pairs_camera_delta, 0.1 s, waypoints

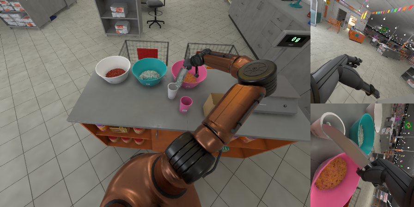R 239 -247 840, 42 11 90, -82 -37 43, 0, tips 28 53 93, 18 35 53, 6 33 53, -8 31 48. L -636 183 388, 2 -63 78, 100 -5 -6, 81, tips 13 10 103, 18 -89 104, 3 -89 105, -11 -90 102. Camera 769, 0 -57 -82

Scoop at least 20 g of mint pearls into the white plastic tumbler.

R: position x=-5 y=-3 z=-2 rotation rx=-0.4 ry=+1.7 rz=-2.1 thumb thumb_x=-2 thumb_y=+5 thumb_z=-3 index index_x=+0 index_y=+0 index_z=-3 middle middle_x=+0 middle_y=+1 middle_z=-1 ring ring_x=+0 ring_y=+2 ring_z=-2 | L: position x=+0 y=+0 z=+0
